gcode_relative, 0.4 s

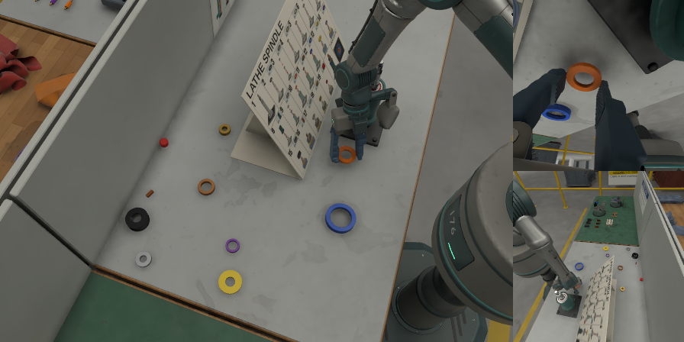R 327 -277 39, -17 35 -92, -98 -18 11, 51. Base. Camera 591 341 1116, 1 -46 -89, -100 -2 1

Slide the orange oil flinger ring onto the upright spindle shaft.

G91 G1 X3.1 Y-3.8 Z86.2 A-0.3 B0.5 C-4.0 S43.8
